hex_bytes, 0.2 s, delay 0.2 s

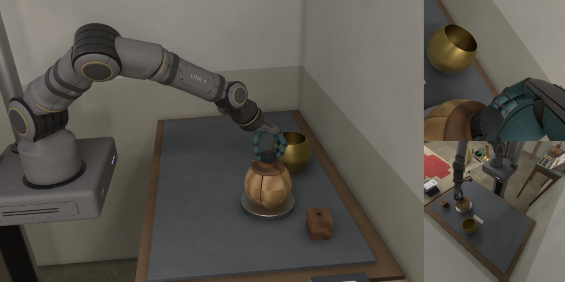R 117 526 921, -1 100 -1, 94 1 35, 35, tips 12 15 104, 18 62 105, 3 63 105. Base. Camera 694, -2 46 89, 100 5 0

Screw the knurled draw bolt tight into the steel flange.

7F78177FB7F7808D12BE3800800800800800800800800800800800800
